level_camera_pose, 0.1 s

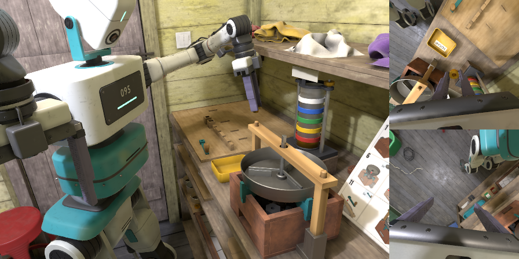R -232 266 317, 0 100 0, 61 0 79, 128. L 183 314 893, 20 97 -11, 47 0 88, 29. Base. Camera 1403, -3 40 92, 100 7 0
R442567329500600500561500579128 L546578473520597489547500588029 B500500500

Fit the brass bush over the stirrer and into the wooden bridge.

L547573461519597487555500583020
